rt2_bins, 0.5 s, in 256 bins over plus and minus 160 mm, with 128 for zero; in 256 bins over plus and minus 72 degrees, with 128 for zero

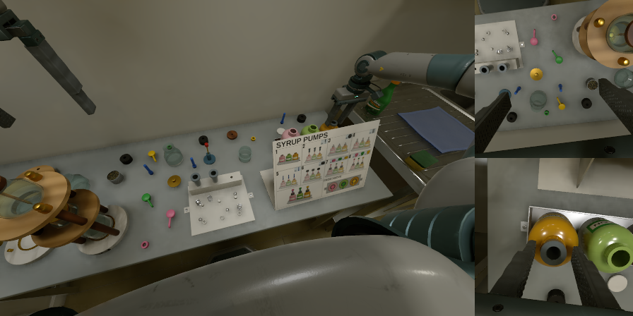R 566 -601 947, 0 0 -100, 5 100 0, 52. L 455 258 1280, 0 0 -100, 0 100 0, 128. Base. Head -15 55. Camera 124 -20 1487, 55 -15 -82, -26 -97 0

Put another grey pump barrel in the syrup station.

0 124 148 151 128 128 128 145 128 128 128 128 128 128 0 128 128 128 128 128
